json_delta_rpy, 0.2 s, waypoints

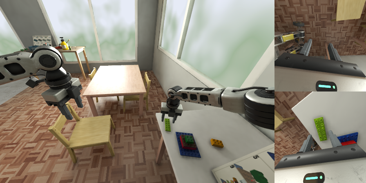R 551 -136 787, 0 0 -100, -8 -100 0, 55. L 383 292 993, 1 0 -100, 100 -5 1, 55. Base. Camera 128 10 1281, 82 9 -57, 11 -99 0

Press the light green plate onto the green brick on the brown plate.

{"right": {"position": {"x": 0.1, "y": -1.1, "z": -4.4}}, "left": {"position": {"x": 0.0, "y": 0.0, "z": 0.1}}}
